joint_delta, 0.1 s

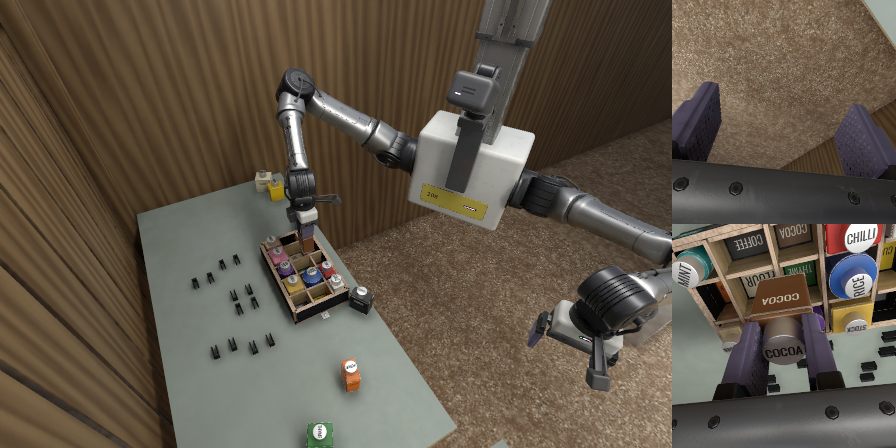R joints -28 125 21 123 111 -64 77, 411 -353 199, 0 -1 -100, 55 83 -1, 30. L joints 116 52 -97 92 106 -103 41, 529 330 334, 0 0 -100, 0 -100 0, 94. Torso joints 241. Camera 1013 119 961, -61 -37 -70, -52 86 0

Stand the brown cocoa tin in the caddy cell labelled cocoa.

R470527511552478547558472
